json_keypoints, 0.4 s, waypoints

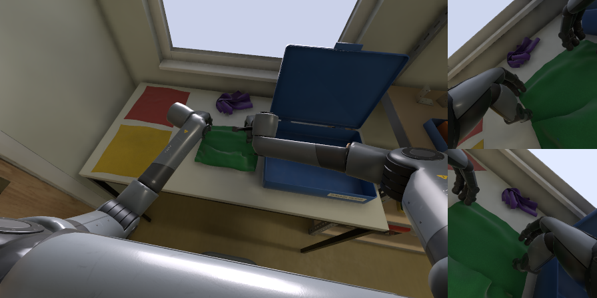R 629 -3 839, 0 8 -100, 99 10 1, 42, tips 17 18 123, 26 76 125, 6 76 124, -15 76 121. L 620 180 835, -1 -7 -100, -99 11 0, 42, tips 17 -18 124, 26 -76 125, 6 -76 124, -15 -76 121. Base. Head 10 56. Camera 120 12 1476, 55 10 -83, 17 -99 0
{"right": {"points": [629.0, -12.7, 959.1, 598.2, -6.1, 839.3, 659.5, 0.2, 839.7], "thumb": [16.8, 17.6, 123.1], "index": [26.2, 75.8, 124.5], "middle": [5.6, 75.8, 124.3], "ring": [-15.2, 76.0, 120.6]}, "left": {"points": [620.8, 189.0, 954.8, 589.4, 183.6, 835.0, 650.9, 177.1, 835.2], "thumb": [16.9, -17.7, 124.0], "index": [26.2, -75.9, 124.7], "middle": [5.6, -76.1, 124.2], "ring": [-15.2, -75.9, 121.0]}, "base": [0.0, 0.0, 0.000], "head": [0.173, 0.978]}

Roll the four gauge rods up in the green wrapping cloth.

{"right": {"points": [640.1, -19.6, 971.0, 609.3, -13.0, 851.1, 670.7, -6.7, 851.6], "thumb": [16.7, 18.0, 123.1], "index": [26.3, 76.1, 124.4], "middle": [5.6, 75.9, 124.3], "ring": [-14.7, 76.1, 120.5]}, "left": {"points": [634.4, 190.0, 966.8, 603.0, 184.8, 847.0, 664.8, 178.2, 847.3], "thumb": [16.9, -17.1, 124.1], "index": [26.2, -76.7, 124.9], "middle": [5.6, -75.6, 124.8], "ring": [-14.7, -76.0, 120.9]}}
